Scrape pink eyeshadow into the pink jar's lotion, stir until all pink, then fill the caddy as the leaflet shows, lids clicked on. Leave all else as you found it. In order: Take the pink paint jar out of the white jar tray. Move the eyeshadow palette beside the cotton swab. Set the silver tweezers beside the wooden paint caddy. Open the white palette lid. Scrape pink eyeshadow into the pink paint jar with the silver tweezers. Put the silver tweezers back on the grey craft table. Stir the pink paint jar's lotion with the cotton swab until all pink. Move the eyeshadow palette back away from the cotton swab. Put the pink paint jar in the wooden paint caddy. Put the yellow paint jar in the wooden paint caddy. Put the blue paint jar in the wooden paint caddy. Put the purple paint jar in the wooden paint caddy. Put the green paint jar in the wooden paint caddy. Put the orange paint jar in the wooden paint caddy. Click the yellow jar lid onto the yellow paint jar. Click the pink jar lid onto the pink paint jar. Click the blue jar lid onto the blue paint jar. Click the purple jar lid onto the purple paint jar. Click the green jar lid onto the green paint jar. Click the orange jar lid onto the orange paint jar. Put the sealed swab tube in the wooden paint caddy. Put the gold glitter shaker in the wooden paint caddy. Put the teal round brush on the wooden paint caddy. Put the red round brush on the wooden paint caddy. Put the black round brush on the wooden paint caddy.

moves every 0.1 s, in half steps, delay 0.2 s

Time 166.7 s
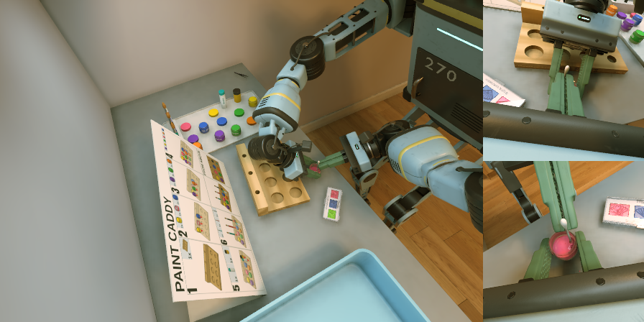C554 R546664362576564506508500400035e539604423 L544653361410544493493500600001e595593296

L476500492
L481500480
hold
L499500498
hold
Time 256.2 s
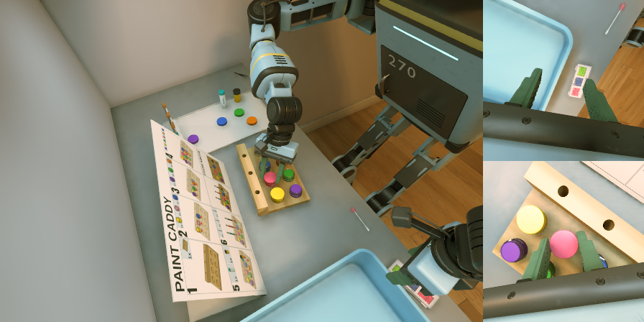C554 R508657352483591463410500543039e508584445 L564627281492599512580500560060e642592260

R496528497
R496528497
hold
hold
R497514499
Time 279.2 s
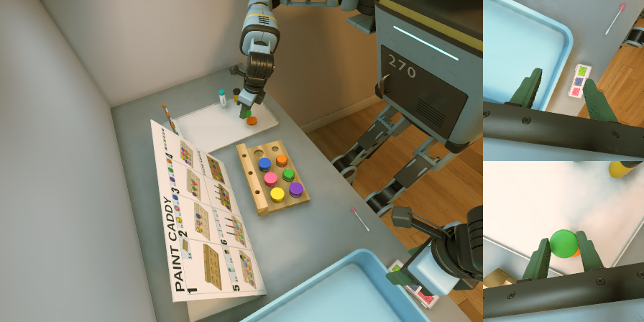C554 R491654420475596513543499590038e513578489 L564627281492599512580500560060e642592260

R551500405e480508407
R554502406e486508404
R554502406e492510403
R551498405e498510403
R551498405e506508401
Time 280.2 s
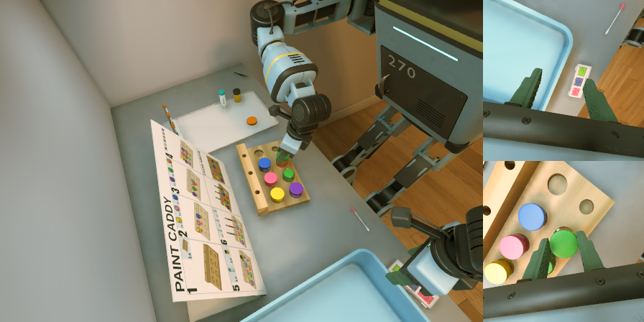C554 R519654369475596513543499590038e510583436 L564627281492599511580499560060e642592260

R531500446
hold
R498500501497500499500
hold
R496502502
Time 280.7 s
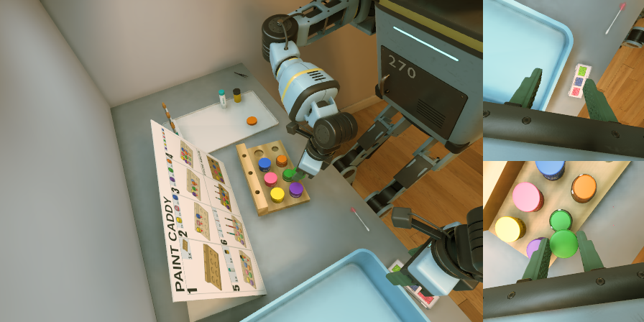C554 R528653354475596513543499590038e517585418 L564627281492599512580500560060e642592260

R474504511
R454506523
R462508519
R487510506
R500512500
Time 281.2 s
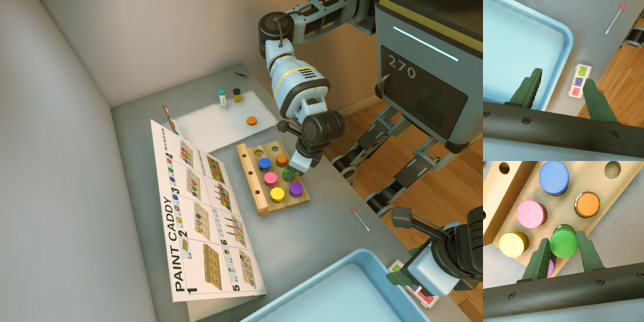C554 R521654357475596512544500590038e515585422 L564627281492599512580500560060e642592260

R502512499
R500514500
R498514501
R498512501
hold
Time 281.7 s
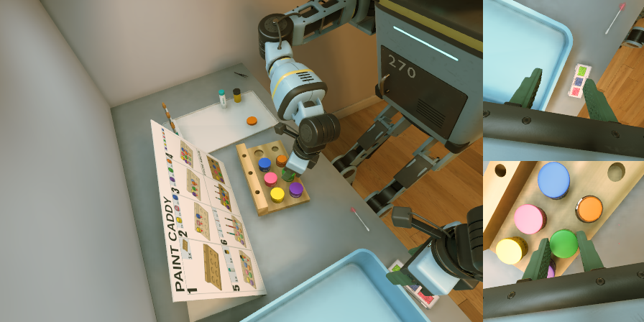C554 R521658357475596512543500590038e514587423 L564627281492599511580500560060e642592260

R500506500
hold
R500508500
R498512501
R496518502
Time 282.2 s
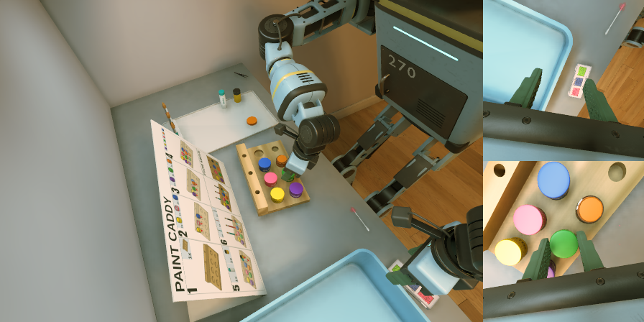C554 R521658357475596513543500590038e515587423 L564627281492599512580500560060e642592260

R495524503
R495528503500500500500
R495530503
hold
hold
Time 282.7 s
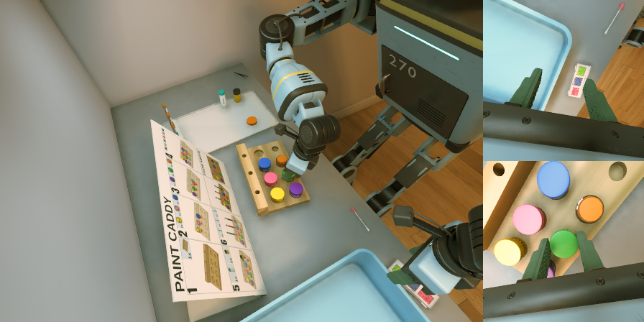C554 R521658357474596512543500590038e515588423 L564627282492599511580500560060e642592260

R496516502
R498504501500500500513
R498502501
R500500500
hold
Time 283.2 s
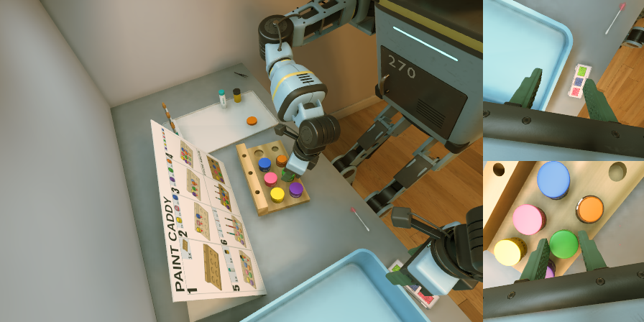C554 R521658357475596513543499590050e515587423 L564627281492599512580499560060e642592260

hold
hold
hold
R500476500e496480502
R497458508e492468511
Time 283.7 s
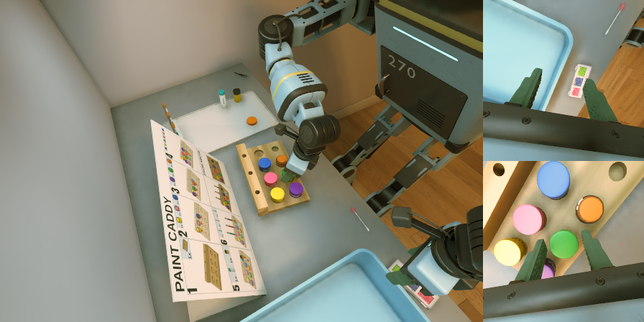C554 R521658357474596512543500590051e515587423 L564627281492599512580500560060e642592260

R481470543
R469496581
R460508598499500498500
R458508599
R460508598
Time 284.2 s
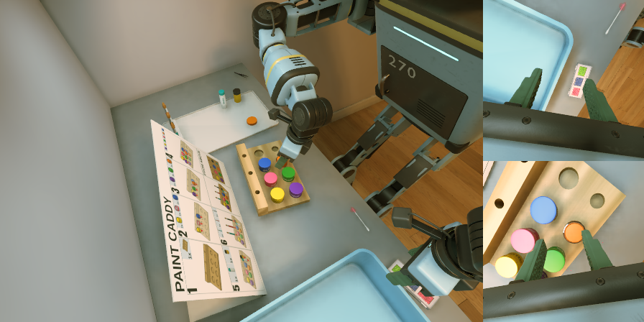C554 R516653369475596512543500590051e511583432 L564627281492599512580500560060e642592260

R461508600e492490600
R461508600e499488601
R461506600e506492602
R461508600e513494601
R461508600e520494597
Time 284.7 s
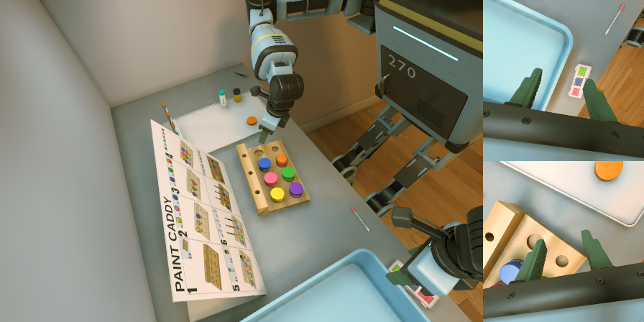C554 R505655396475596512543500590051e507581461 L564627281492599512580500560060e642592260

R459506601e527494598
R462506593e530494586
R478506558
hold
hold
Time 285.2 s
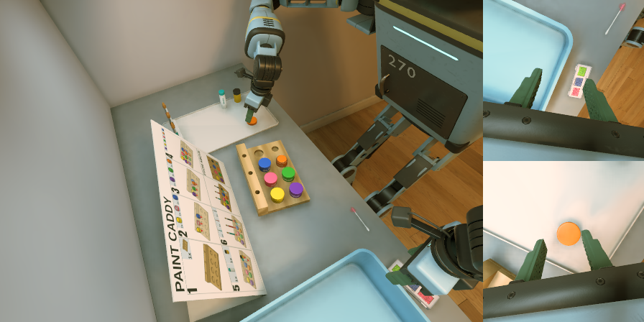C554 R494657423475596512543500590051e513579488 L564627282492599512580500560060e642592260

R501500497
R500504500
R501522502
R503540501
R502540499
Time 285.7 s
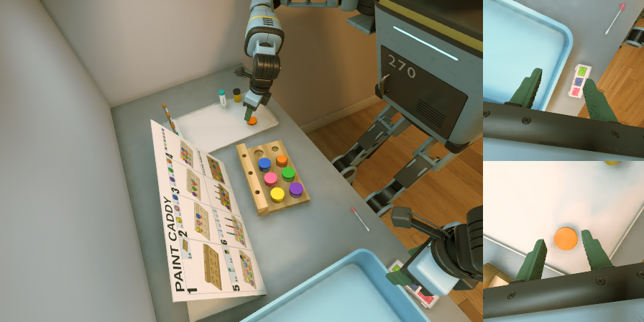C554 R494657423475596512543500590051e514579490 L564627281492599512580500560060e642592260

R500532500502500499500
R500518500
hold
hold
R500500500500500500480
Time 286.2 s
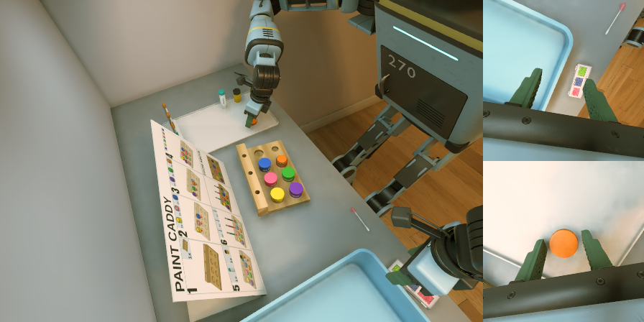C554 R495665423476596513543499590051e513584488 L564627281492599512580500560060e642592260

hold
hold
hold
hold
hold
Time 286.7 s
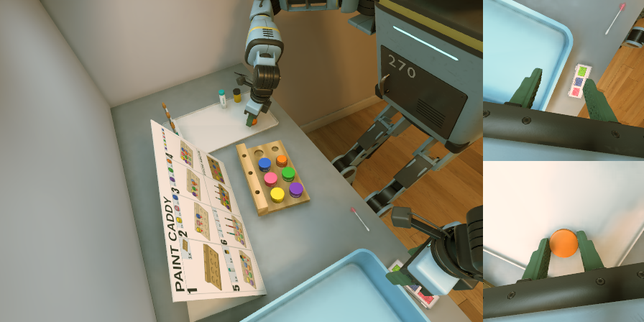C554 R495665423476596513543499590039e513584488 L564627281492599512580500560060e642592260

R500478500500500500490
R502456495
R515450468
R532456439e479480450
R541470421500500500500e475486428
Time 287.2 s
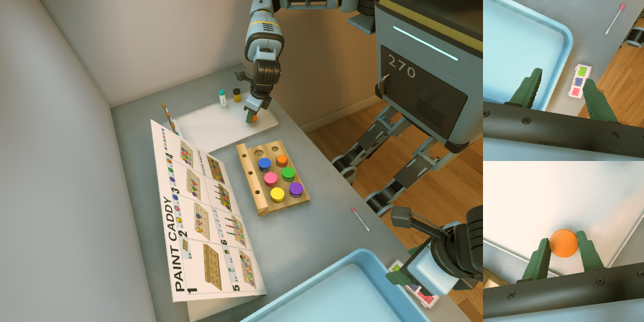C554 R495659422475596512543499590039e514582488 L564627281492599511580500560060e642592260

R543482416e478498420
R545492415e482506415
R546498414e486508411
R544500413e492508408
R544500413e498508407
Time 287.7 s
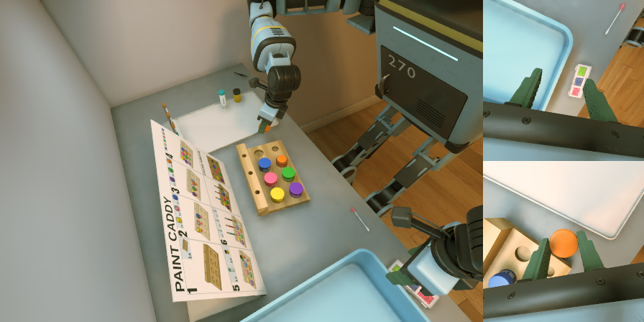C554 R507653400475596512543499590039e508580469 L564627281492599511580500560060e642592260

R545498415e503508409
R546498414e510508408
R546500414e515508410
R541498421
R525500452
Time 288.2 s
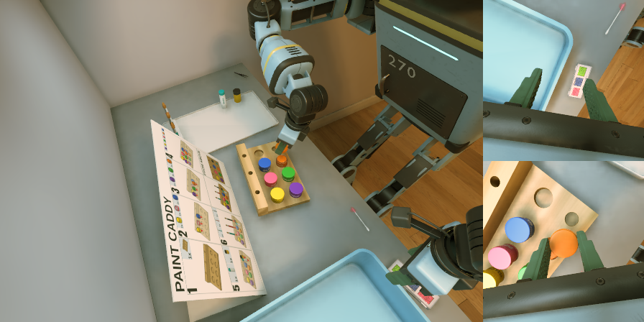C554 R519653376475596513543499590039e508582443 L564627281492599511580500560060e642592260

R507500483497500499500
R500500500
hold
R496500502
R477506512
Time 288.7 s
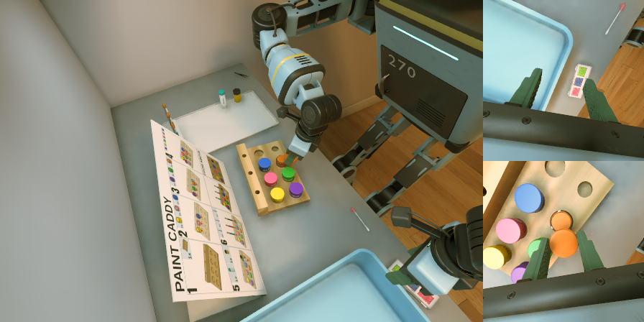C554 R524653368476596512543500590039e511583432 L564627282492599511580500560060e642592260

R458510523
R467510519
R487510506
R500512500
R502514499
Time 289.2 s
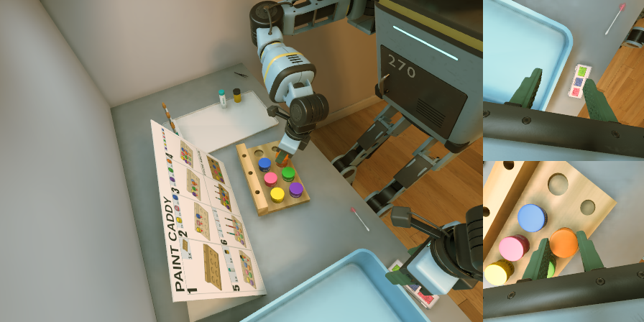C554 R517655371476596512543500590039e510584437 L564627282492599511580500560060e642592260

R500514500
R498512501
R500508500
hold
hold
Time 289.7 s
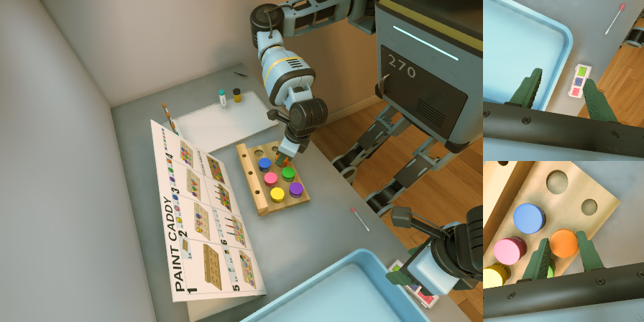C554 R517658371476596512543500590039e510586437 L564627281492599511580500560060e642592260

R498512501
R496518502
R497524504
R496528504
R496528504502500499500
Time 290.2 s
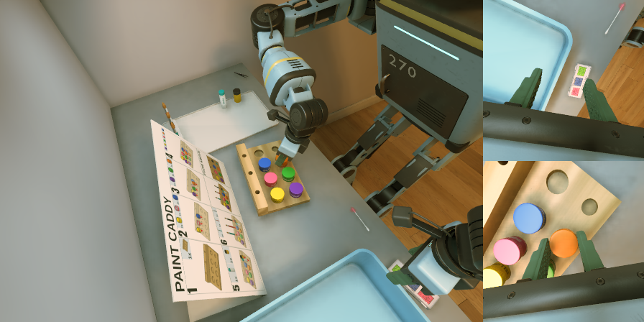C554 R517658371475596512543500590039e510586437 L564627282492599511580500560060e642592260

hold
hold
R496516502
R498504501500500500513
R500502500
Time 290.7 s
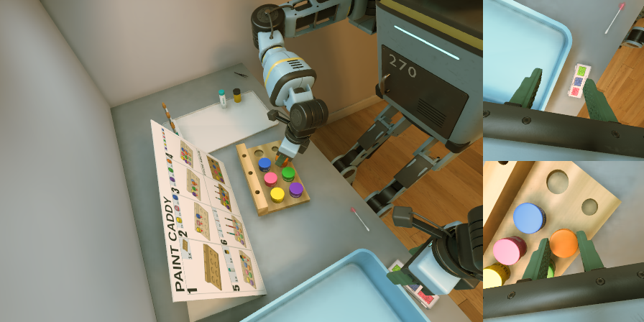C554 R517658371475596512543500590039e510586436 L564627282492599512580500560060e642592260

R500500500
hold
hold
hold
hold
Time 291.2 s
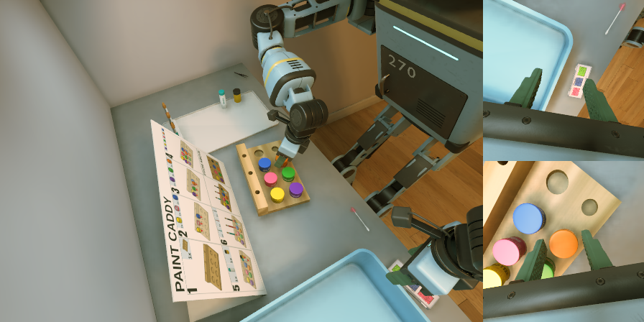C554 R517658371475596512543500590052e510586436 L564627281492599511580500560060e642592260

R500476500
R496456506500500500481
R476462537e489472541
R454482570e485476577
R442488585e488482591
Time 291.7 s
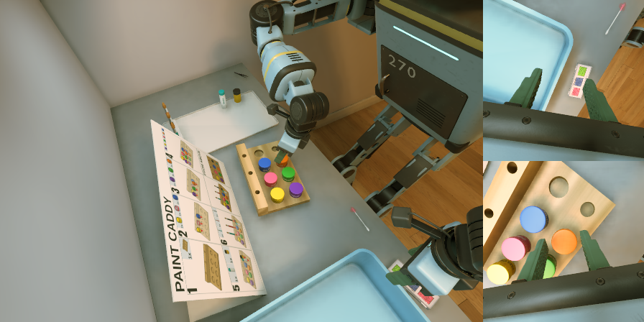C554 R516652372475596512543500590040e509583438 L564627281492599512580500560060e642592260

R441490588e494486595
R442488585e501486591
R444488584e505486591
R445490586e511488589
R443490587e516490586
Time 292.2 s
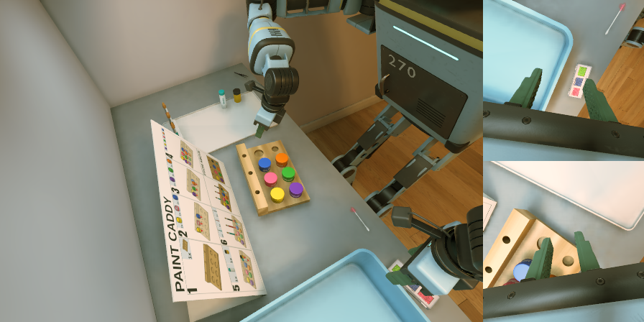C554 R501648395475596512543500590033e507578461 L564627281492599512580500560060e642592260

R442488585e520490580
R444490584e523492578
R443488587e526494570
R442486585e528494564
R442488585e528498560
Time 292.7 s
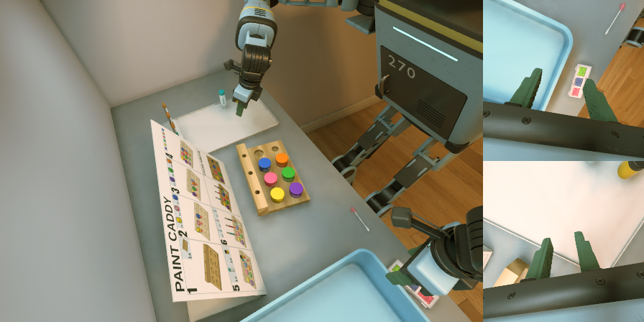C554 R485646419475596512543500590033e512576484 L564627281492599512580500560060e642592260

R445490586e530498555
R445488586e529496548
R446488579
R469498549
hold
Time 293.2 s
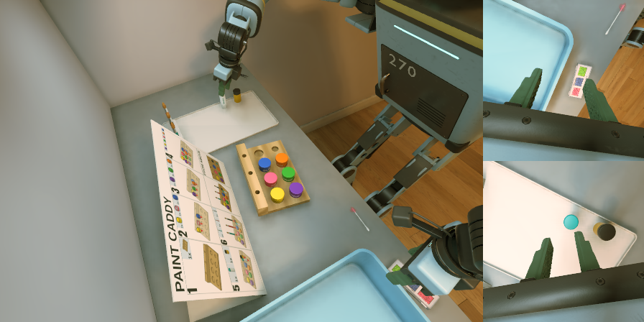C554 R469642442475596512543500590033e520574501 L564627281492599512580500560060e642591260

hold
hold
R500500500
hold
R500516500
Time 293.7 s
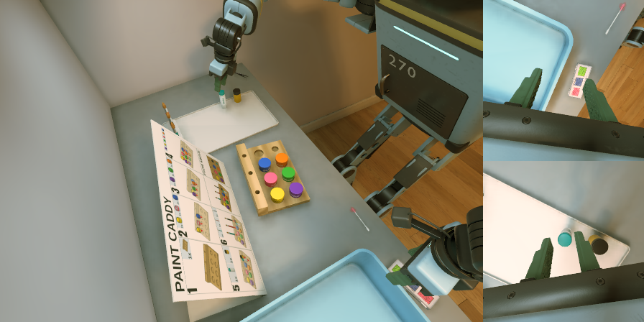C554 R467642446475596512543500590033e521574503 L564627281492599512580500560060e642592260

R502544499
R502554499
R502544499
R500526500
hold
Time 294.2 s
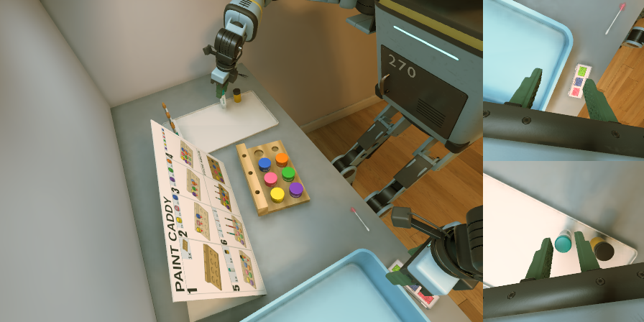C554 R467650446475596512543500590033e521577502 L564627281492599512580500560060e642592260

hold
R500500500500500500485
hold
hold
hold
